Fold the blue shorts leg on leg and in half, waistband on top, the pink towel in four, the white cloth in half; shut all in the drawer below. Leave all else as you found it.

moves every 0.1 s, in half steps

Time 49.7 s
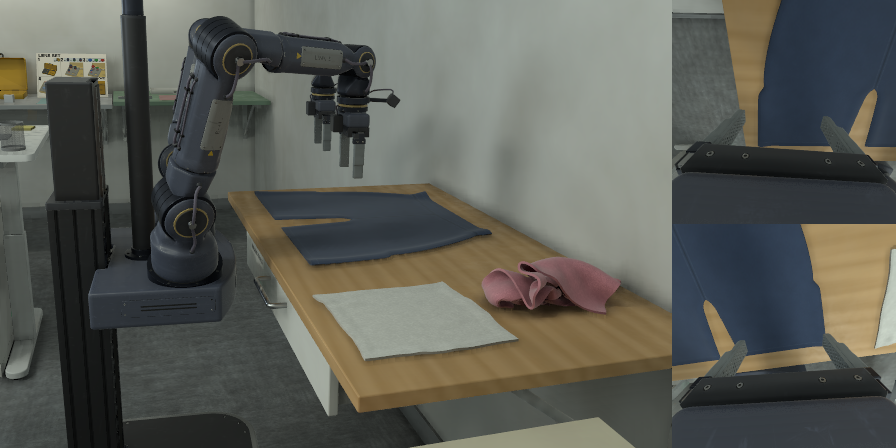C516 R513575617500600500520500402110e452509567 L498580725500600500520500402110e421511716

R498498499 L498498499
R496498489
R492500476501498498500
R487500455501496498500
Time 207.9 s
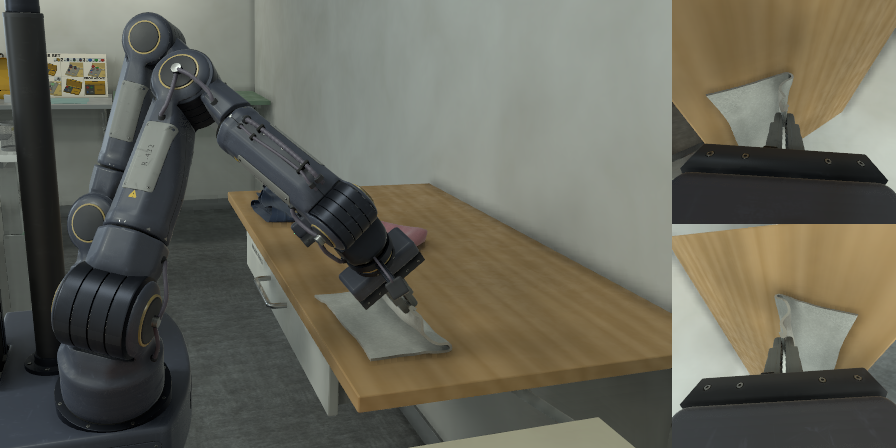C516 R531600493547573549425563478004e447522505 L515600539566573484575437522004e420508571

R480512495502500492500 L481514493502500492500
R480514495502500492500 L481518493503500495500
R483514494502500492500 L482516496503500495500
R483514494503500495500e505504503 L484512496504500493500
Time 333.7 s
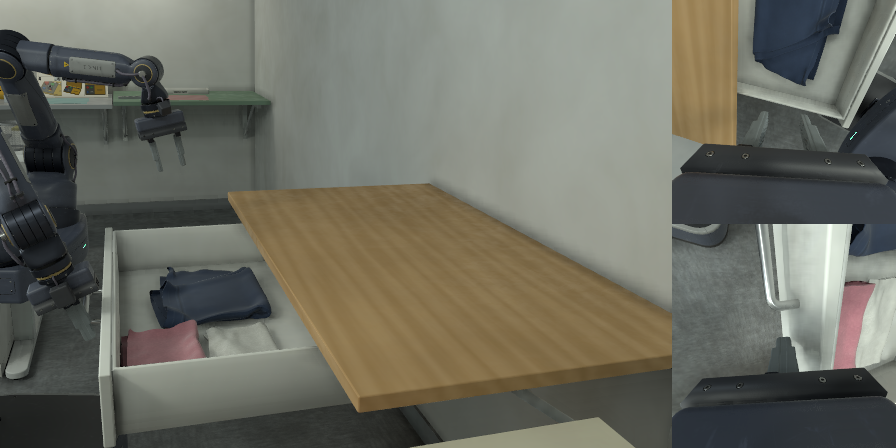C516 R393639540535593510589464526000e333521560 L407585664520598506409521464045e317521660

R511498505e496506491
R514498507502500496500
R521500508500500496500
R525500508501500494500
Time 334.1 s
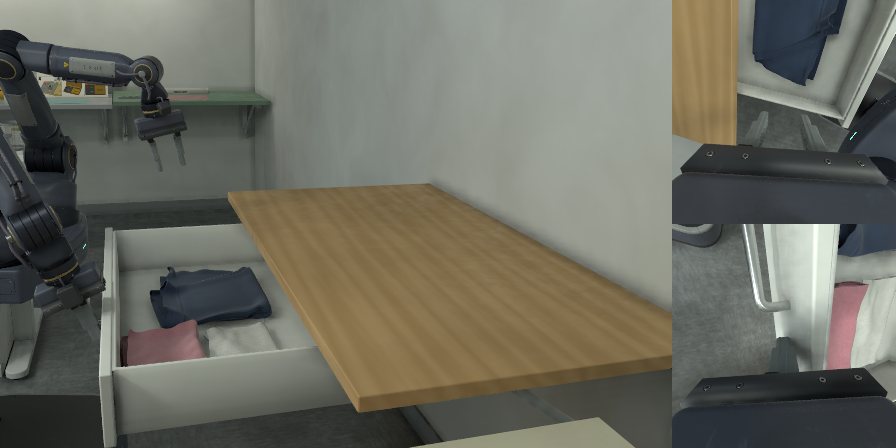C516 R397639541537592511589462526000e333523558 L406585664520598506409521464045e317521660

R530498511501500494500e501514485
R536498513501500494500e499516479
R540498513502500492500e502518479
R544498515503500490500e504520478
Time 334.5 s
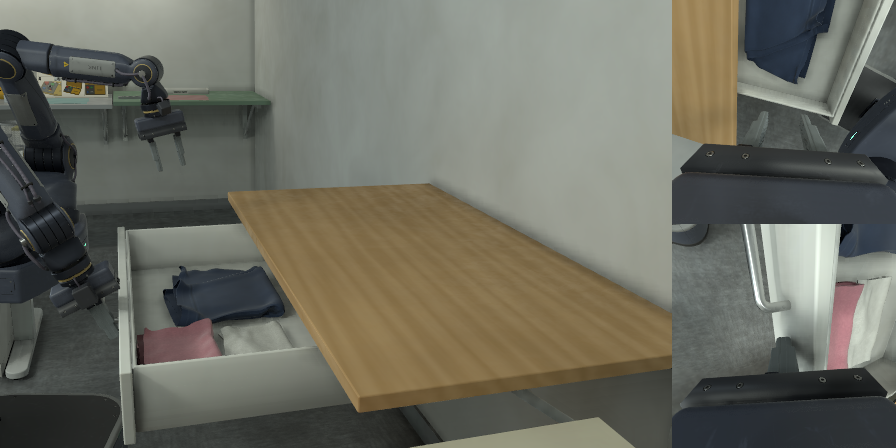C516 R405639543541590512587457525000e333526555 L406585664520598506409521464045e317521659

R549498518503500490500e506524479
R553498520503500490500e509524478
R555498519503500490500e513524478
R555498519504498488500e519524480
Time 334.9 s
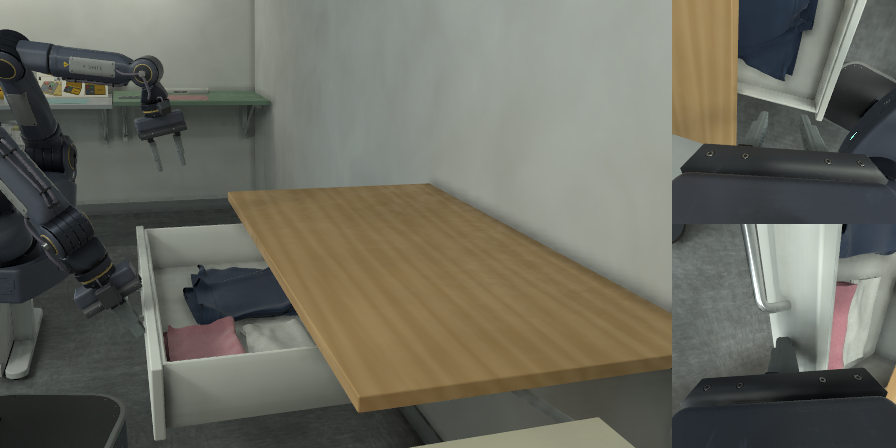C516 R416639547547587513584451524000e335530550 L407585664520598506409521464045e317521660

R553496520504498488500e521522486
R553496520503500490500e521522488
R553496520503500490500e521524488
R553496520504500488500e519524485
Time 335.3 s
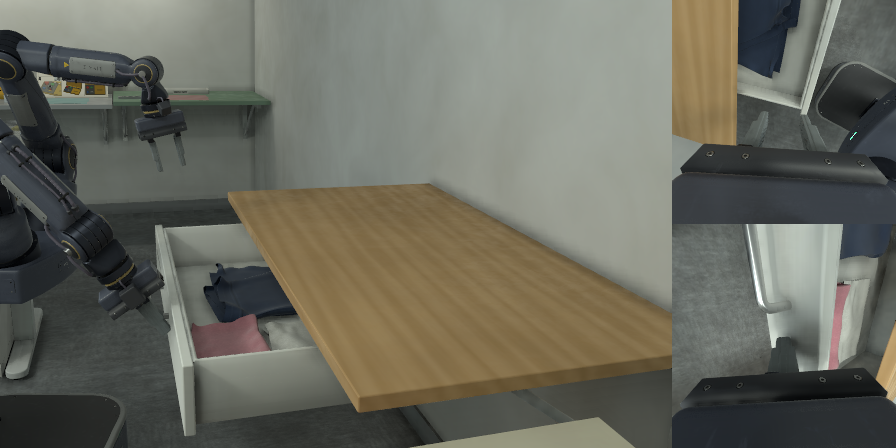C516 R427639550553583515580444523000e340535548 L407585664520598506409521464045e317521660

R553496520504500487500e518526482
R551496519504498487500e517528484
R551496519503498486500
R551496519503500486500
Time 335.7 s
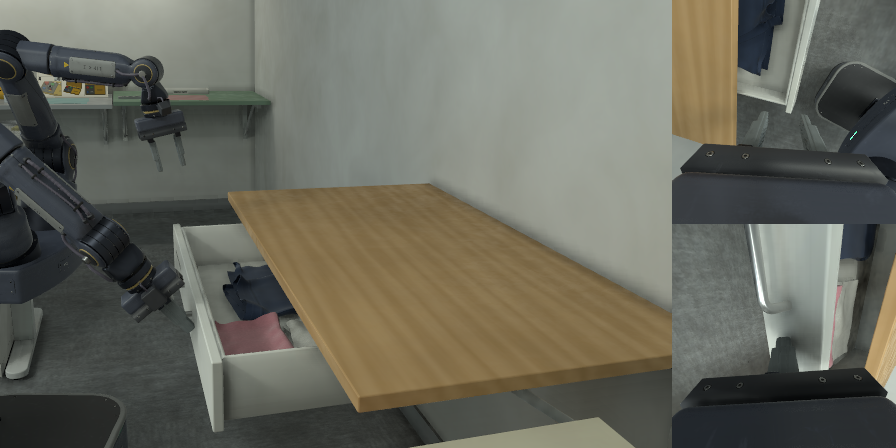C516 R438639553561577518574437522000e344540545 L407585664520598506409521464045e317521660

R553494520504500487500
R551494519504498487500
R551494519503498486500
R551494519503500486500
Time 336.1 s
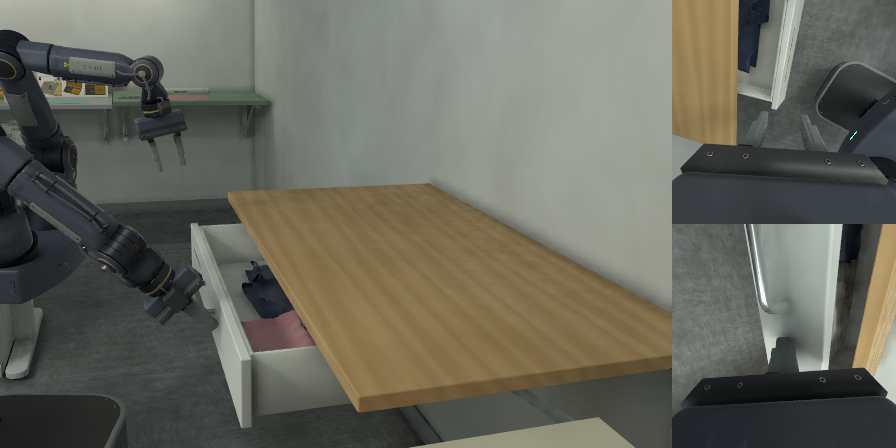C516 R449639556568571520568429520000e348547542 L407585664520598506409521464045e317521660

R549494518503500486500
R549494518504498488500
R551494519504498488500
R553494520503500490500
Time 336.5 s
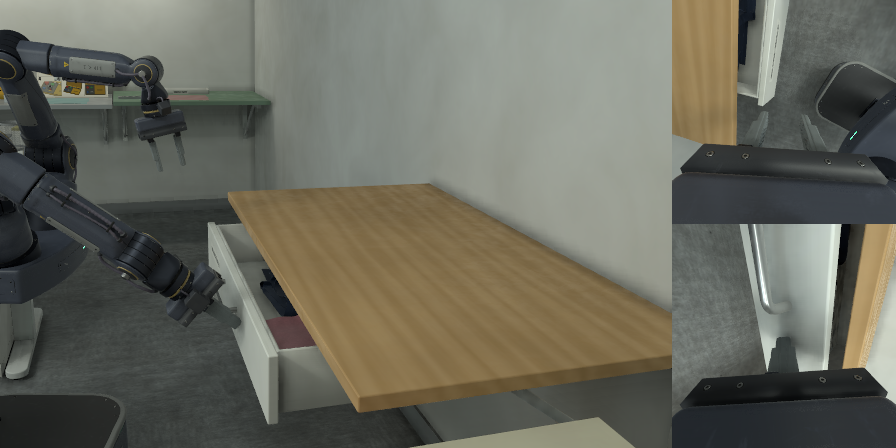C516 R459639559573565522562424518000e353555540 L407585664520598506409521464045e317521660

R553496520503500490500
R553496520503500490500
R549496518503500490500
R547496519501500489500
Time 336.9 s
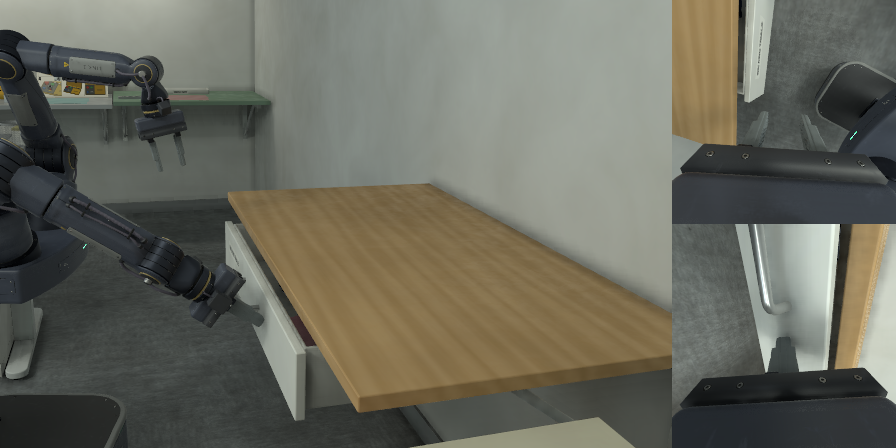C516 R470639563577560522557420516000e359561541 L407585664520598506409521464045e317521660

R541494516501498489500
R535494515502498492500
R528496512504500493500
R524494510501500494500
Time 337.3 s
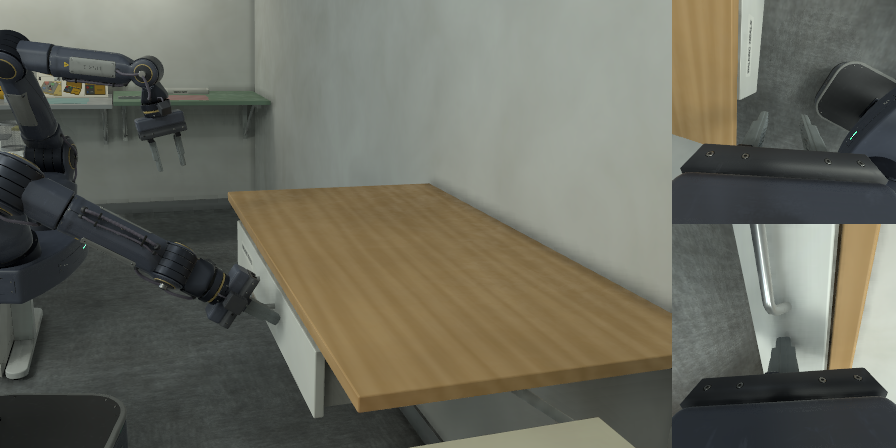C516 R478639565580555523553416515000e363567541 L407585664520598506409521464045e317521660

R520496510
R518496509
R514496507501500498500
R513496506502500496500
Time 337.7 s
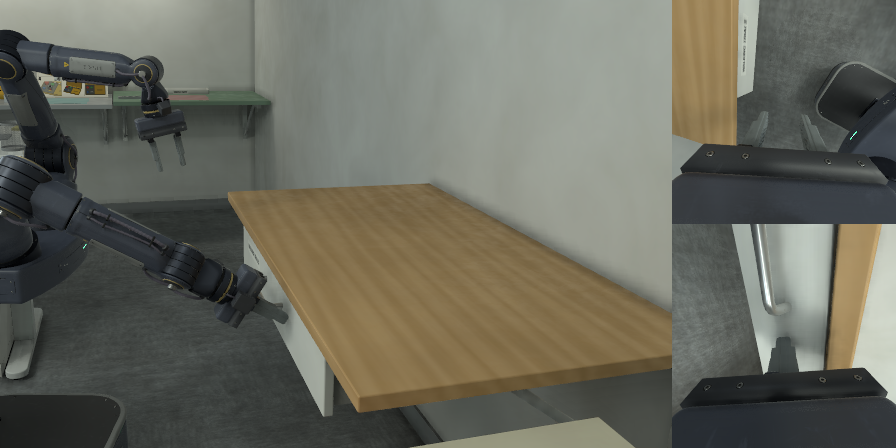C516 R481639566581554523552416515000e366569543 L407585664520598506409521464045e317521660

R510496507
R506496505
hold
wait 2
R503496504
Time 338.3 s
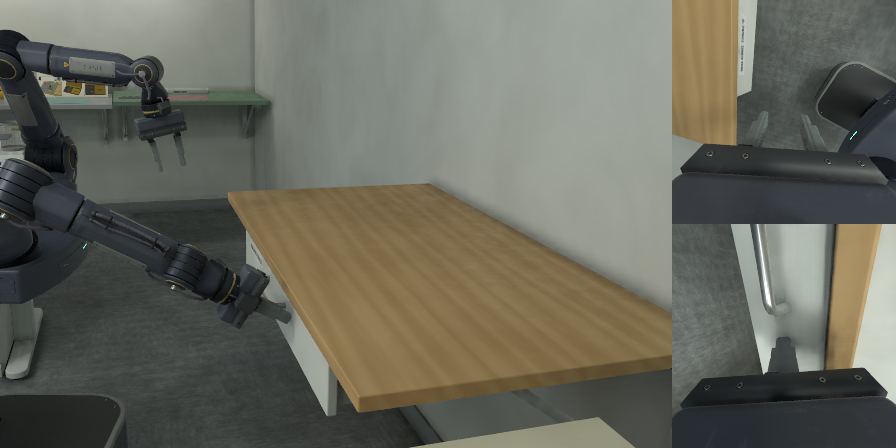C516 R482639566581553523551415514000e367570543 L407585664520598506409521464045e316521660

R504496504
R504496504
R504496504
R506496505
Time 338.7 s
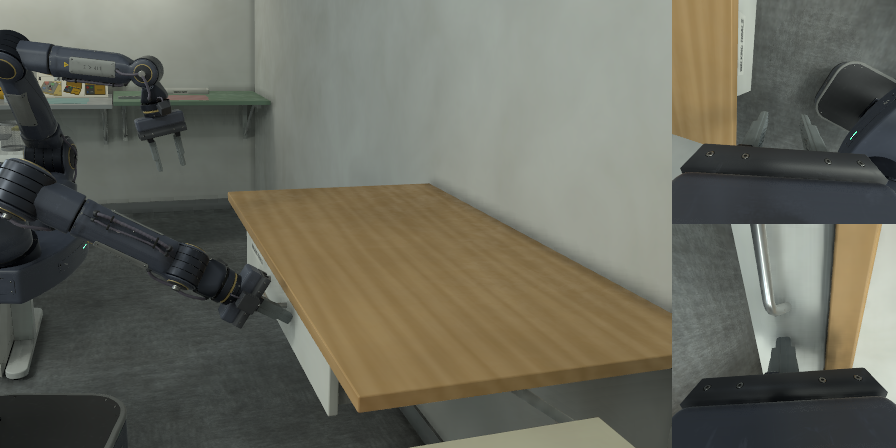C516 R483639566581553524551416515000e367570543 L406585664520598506409521464045e317521660

R508496506
hold
hold
R489492499
R468488493500498500500
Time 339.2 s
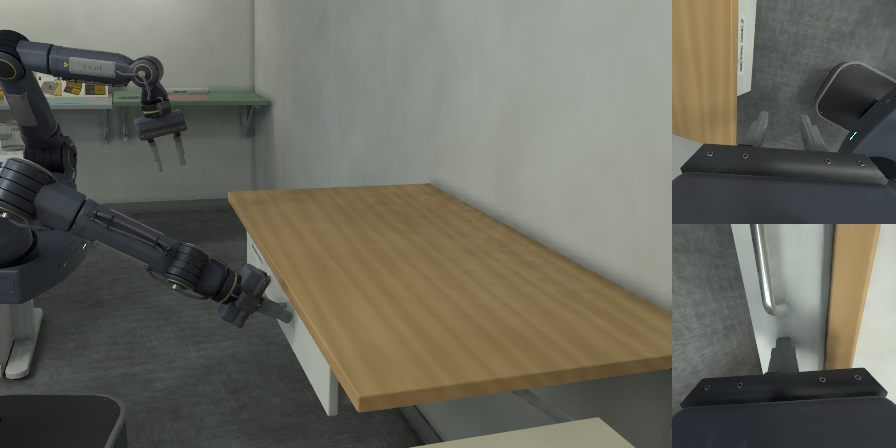C516 R483639567581553524551415515000e367570543 L407585664520598506409521464045e317521660

R451488487499500502500
R446486487498500504500
R450488488
R454492488499500502500
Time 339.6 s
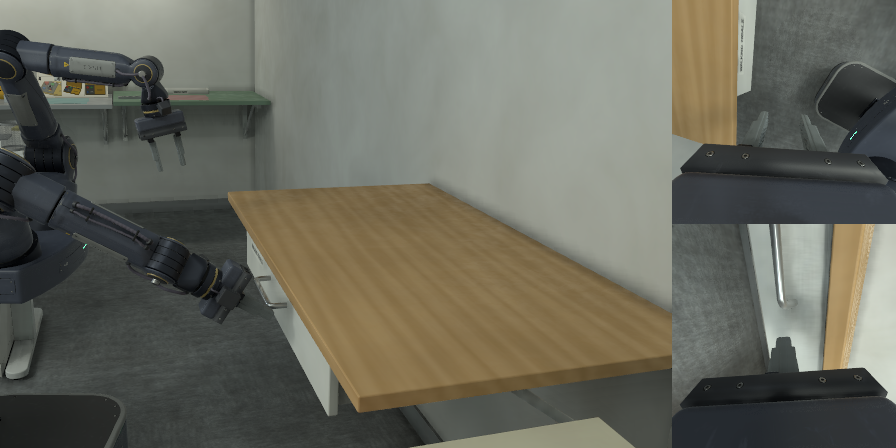C516 R473636564580555523553416516000e359564539 L407585664520598506409521464045e317521660

R470494492499500502500
hold
R497498501
hold
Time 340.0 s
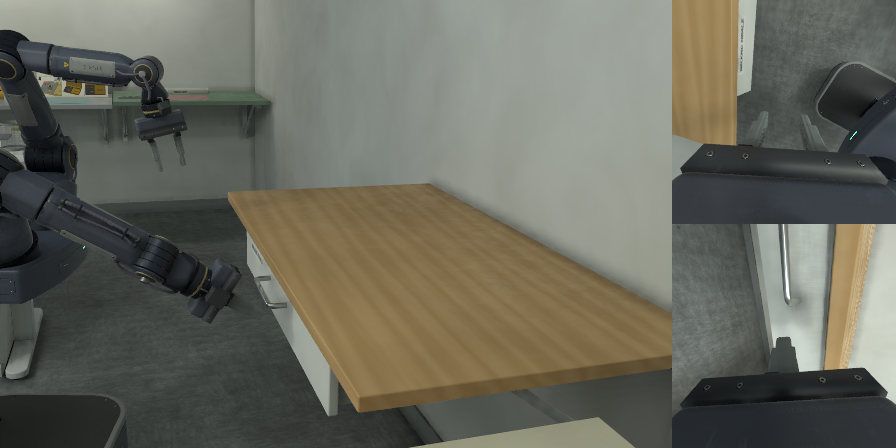C516 R469636562580556523553417516000e356563538 L407585664520598506409521464045e317521660

R496498503500500500540
R487492500501500503540
R475486496499502506540
R460478496499502511540
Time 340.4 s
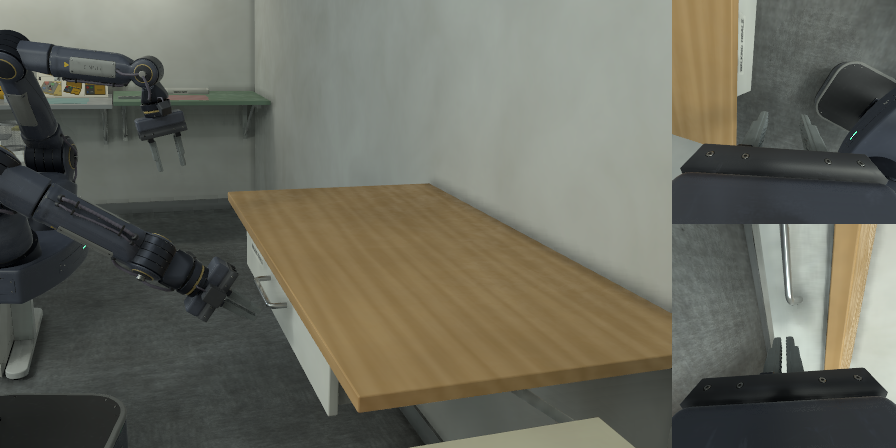C516 R466635562579558523555418515013e354560539 L407585664520598506409521464045e317521660

R448470496500502513540
R437462496498502517540
R432456497497504519538
R433452500497504519500
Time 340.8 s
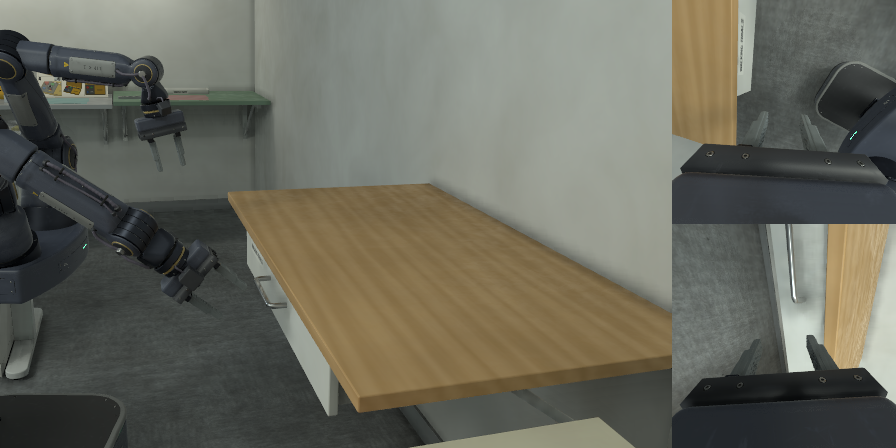C516 R454628561572567520565425515071e348543544 L407585664520598506409521464045e317521660

R436450502498502521500
R442448505498502521500
R446446509499504520500
R450444511498504521500
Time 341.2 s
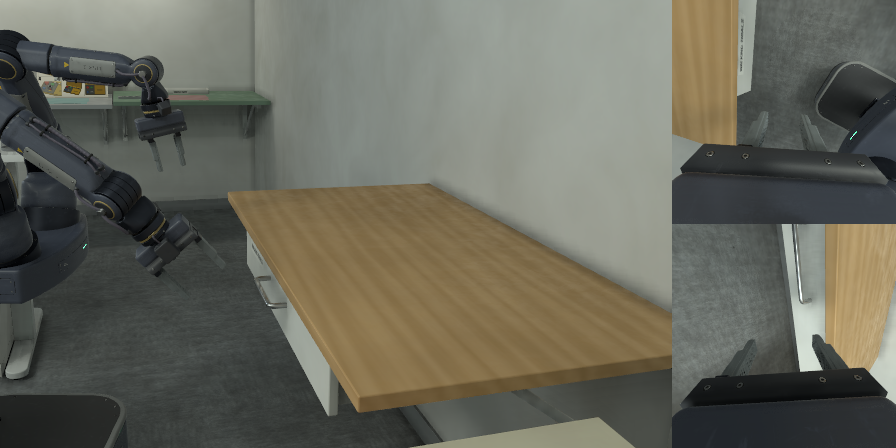C516 R441617561562577518576436514080e340528555 L407585664520598506409521464045e317521660

R452440512498506521500
R455440518498506521500
R458438521498506521500
R464442522497506519500
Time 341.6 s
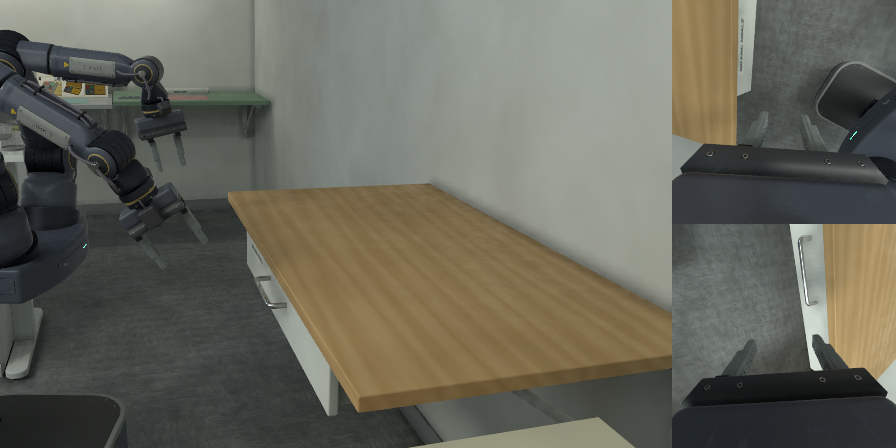C516 R432604564550586514585449511080e334517567 L407585664520598506409521464045e317521659

R471446521498504517500
R479458519500502513500
R487470513500502509500
R491484509
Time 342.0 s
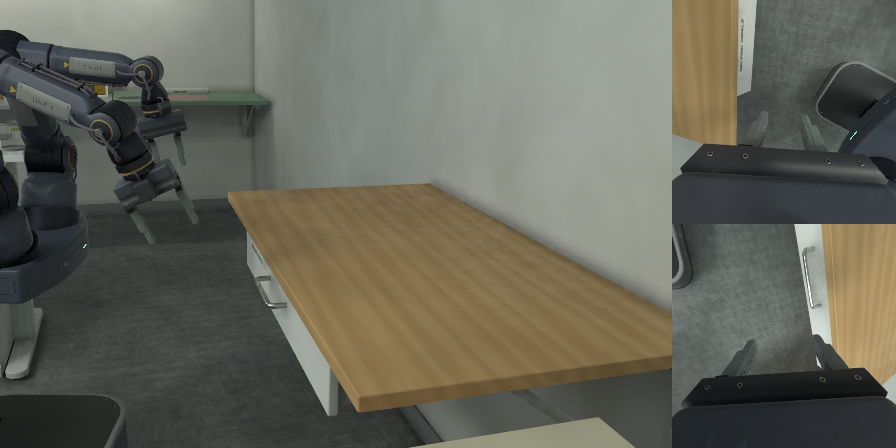C516 R427596568541590512590458509080e331514571 L407585664520598506409521464045e317521659

hold
R498498504500500500500
R499498502
hold
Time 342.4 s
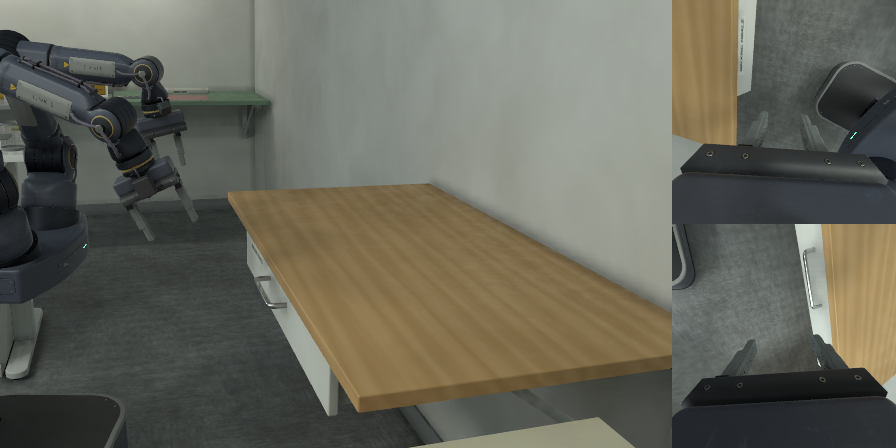C516 R427595568541591512590458509080e330514572 L407585664520598506409521464045e317521659

hold
hold
hold
hold
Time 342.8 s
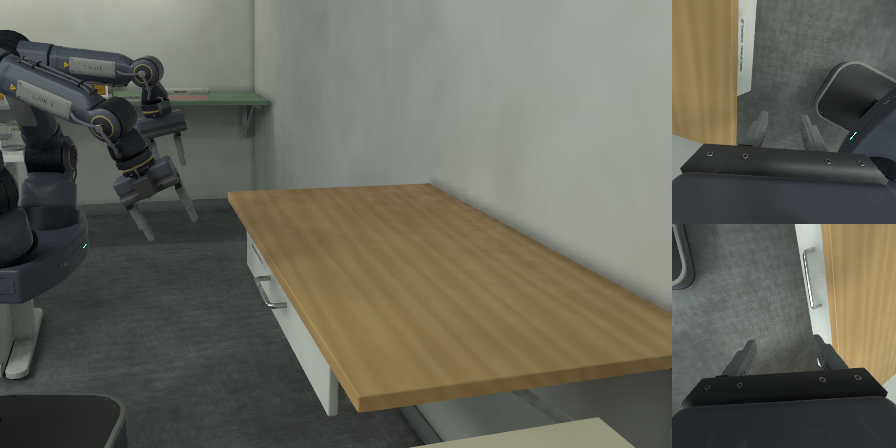C516 R427595568541591512590458509080e330514572 L407585664520598506409521464045e317521659

done
